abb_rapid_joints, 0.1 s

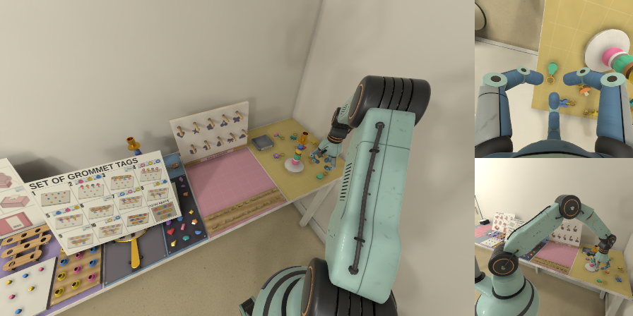R joints 47 45 84 3 50 -33, 376 -426 920, -4 1 -100, 96 -28 -4, 33, tips 0 -26 133, 21 12 132, -20 12 132. Torso joints 310. Base. Head -25 47. Camera 42 176 1562, 62 -29 -73, -42 -91 0
MoveAbsJ [47.3,45.1,83.9,3.2,49.6,-33.3], vmax, fine, tool0;
g_MoveTo 33.0;
Set_thumb [0.0,-25.6,132.5];
Set_index [20.7,12.0,132.3];
Set_middle [-20.5,12.2,132.3];
Set_torso [309.7];
Set_base [0.0,0.0,0.0];
Set_head [-25.0,47.0];

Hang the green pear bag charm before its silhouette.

MoveAbsJ [49.7,51.1,77.5,3.7,48.7,-33.0], vmax, fine, tool0;
g_MoveTo 34.3;
Set_thumb [0.0,-25.5,132.2];
Set_index [21.2,12.5,132.6];
Set_middle [-21.9,12.8,132.9];
